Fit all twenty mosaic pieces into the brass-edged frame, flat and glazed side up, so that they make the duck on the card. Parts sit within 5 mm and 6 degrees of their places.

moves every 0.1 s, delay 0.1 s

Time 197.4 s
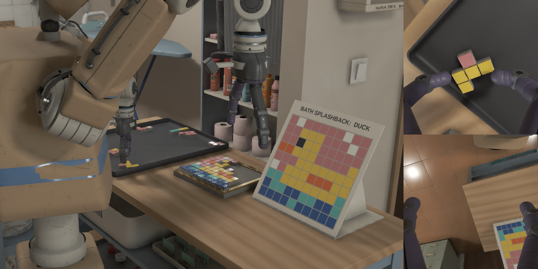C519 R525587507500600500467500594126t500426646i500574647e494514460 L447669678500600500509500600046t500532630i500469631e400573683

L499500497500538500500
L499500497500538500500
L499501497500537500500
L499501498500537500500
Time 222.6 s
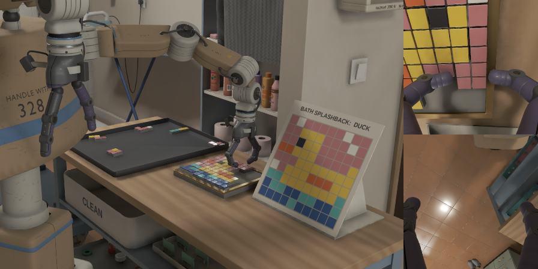C519 R446587495500600500535500594126t500426646i500574647e392515479 L538669669498600497576503565041t500529630i500471630e490574676

L498482499501510500500e501496499
L497476499501518499500e499490503
L496470498501524499500e498483503
L494469495501527499500e498479504
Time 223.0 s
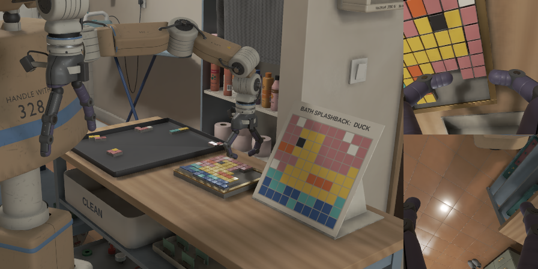C519 R446587495500600500535500594126t500426646i500574647e392515479 L538661669499600498587502549041t500529630i500471630e489571678

L490470492501528499500e496480503
L488474489500526500500e495481505
L486481488500523500500
L489487490500516499500
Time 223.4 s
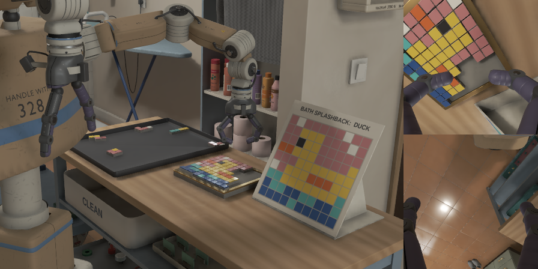C519 R446587495500600500535500594126t500426646i500574647e392515479 L534649665500600500599500510041t500529630i500471630e487561682

L494494494500507500500
hold
hold
L498498500500500500500
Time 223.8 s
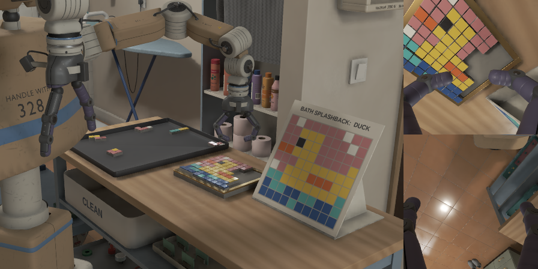C519 R446587495500600500535500594126t500426646i500574647e392515479 L533647663500600500600500499041t500529630i500471630e485559683

hold
hold
B499501503
B495503513
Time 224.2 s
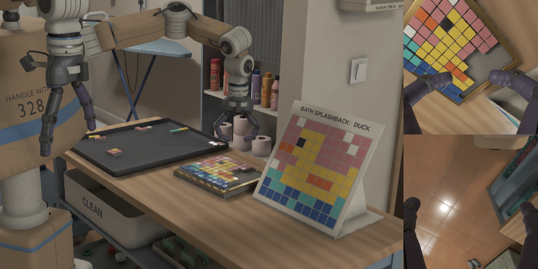C519 R446587495500600500535500594126t500426646i500574647e392515479 L532647663500600500600500499041t500529630i500471630e485559683

B490507526
B485511539
B480513549
B476516559
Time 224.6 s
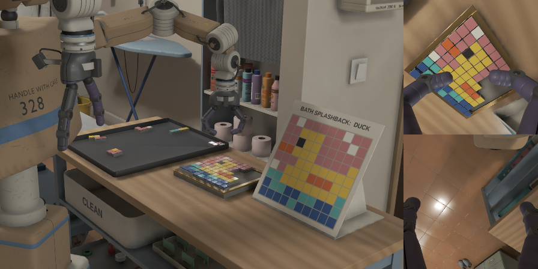C519 R451587505500600500526500596126t500426646i500574647e397515483 L521647681500600500600500509041t500529630i500471630e475559695

B473518567
B472518570
B471519573
B470520574
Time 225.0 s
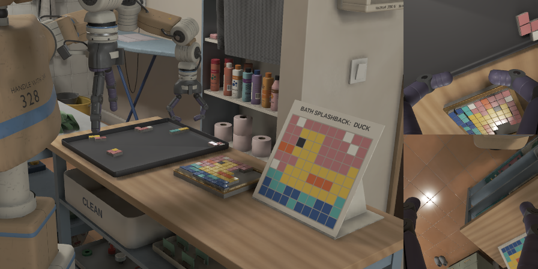C519 R457587530500600500506500600126t500426646i500574647e409515497 L490647717500600500596500529041t500529630i500471630e444559719

B472519570
B475516563
B478514553
B483512543
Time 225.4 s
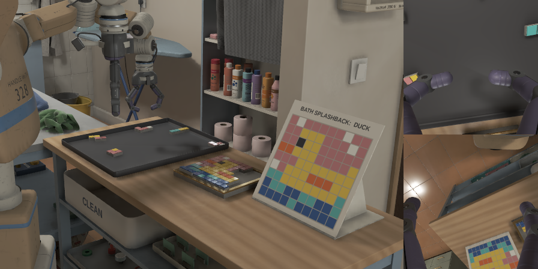C519 R458587556500600499486501599126t500426646i500574647e418515514 L453647745500600500588500548041t500529630i500471630e406559739

B488508530
B494505516
hold
hold
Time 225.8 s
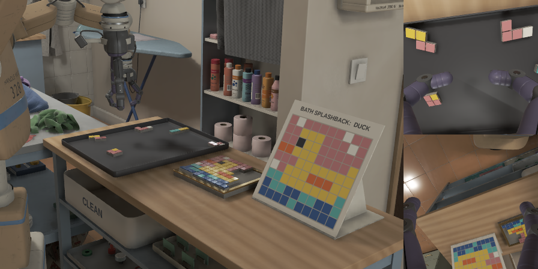C519 R458587566500600500478500598126t500426646i500574647e421515523 L438647754500600500584500554041t500529630i500471630e388559745

hold
hold
hold
hold
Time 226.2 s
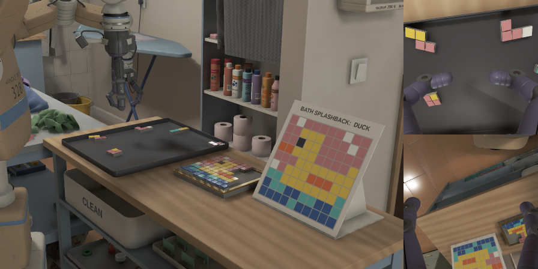C519 R458587565500600500478500598126t500426646i500574647e421515523 L438647754500600500584500554041t500529630i500471630e387559745

hold
hold
hold
hold
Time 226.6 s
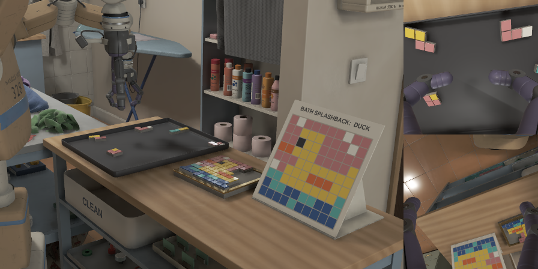C519 R458587565500600500478500598126t500426646i500574647e421515523 L438647754500600500584500554041t500529630i500471630e388559745

L485502492500504500500t500503500i500498500
L470506485500508500500
L461511481500510500500i500498500
L458516480500511500500
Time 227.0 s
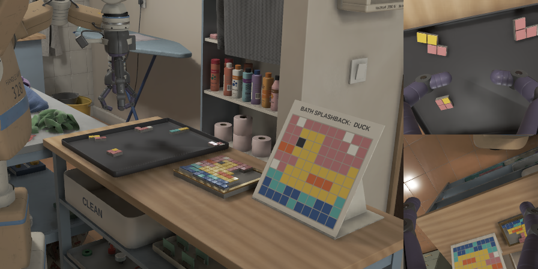C519 R458587565500600500478500598126t500426646i500574647e421515523 L430650750500600500588500548045t500531630i500470630e381560748

L465527483500512500500
L476536487499511500500
L487535493499509500500e500519501
L495529497500506500500e504519500
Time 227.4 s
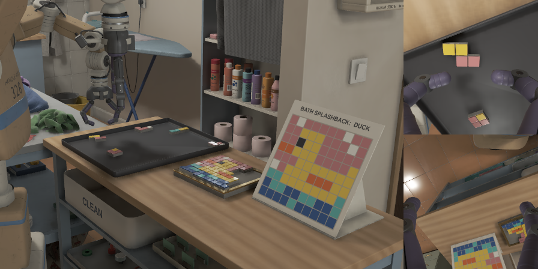C519 R458587565500600500478500598126t500426646i500574647e421515523 L417663744500600500595500532046t500532630i500469630e371566753

L498520498500503500500e505514499
L499511499
L500504499
hold
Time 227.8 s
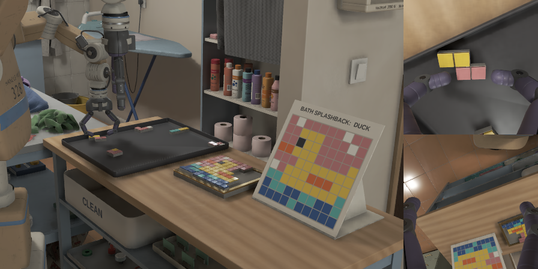C519 R458587565500600500478500598126t500426646i500574647e421515523 L416672743500600500596500528046t500532630i500469630e372572753

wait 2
L499501499t500496500i500505500
L499504499
Lt500493500i500505500
L499500499i500505500
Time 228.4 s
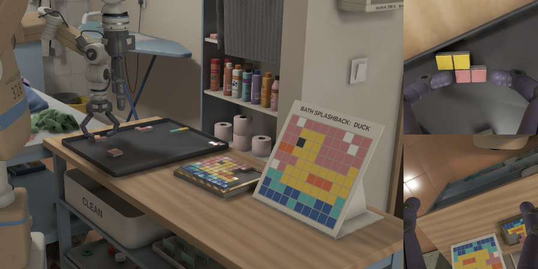C519 R458587565500600500478500598126t500426646i500574647e421515523 L416673744500600500596500528040t500529630i500472630e372573753

Lt500496500i500505500
Lt500500501i500505500
Lt500501499i500502499
Lt500499499i500504498
hold
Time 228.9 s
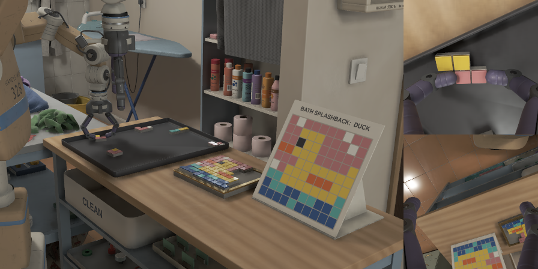C519 R458587565500600500478500598126t500426646i500574647e421515523 L416673743500600500596500528033t500526630i500476630e372573753

L500498499t500496499i500505499
Lt500495499i500506498
Li500507498
L499496499t500494498i500508497
L499492499i500509497
L499487499500496500500
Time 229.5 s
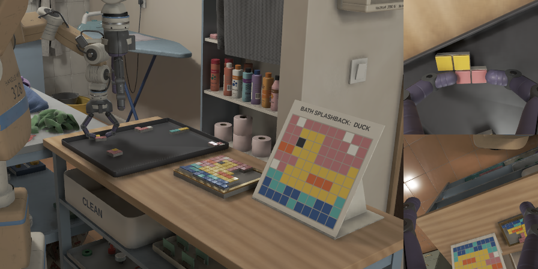C519 R458587565500600500478500598126t500426646i500574647e421515523 L416673744500600500596500528032t500525630i500476631e372573753

L500482498500490500500
L500477498500479500500
L502475498500469500500
L508477496500464500500
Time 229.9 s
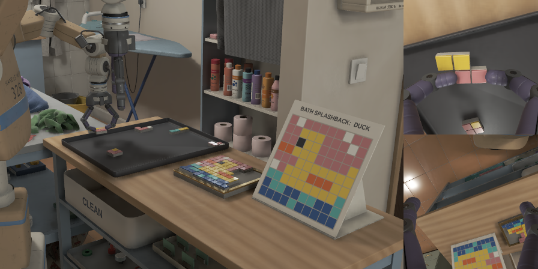C519 R458587565500600500478500598126t500426646i500574647e421515523 L417665743501600500587499550032t500525630i500476631e370571753

L515482494500463501500
L520488492500464501500
L522494491500464500500
L523497491500464500500e525498491
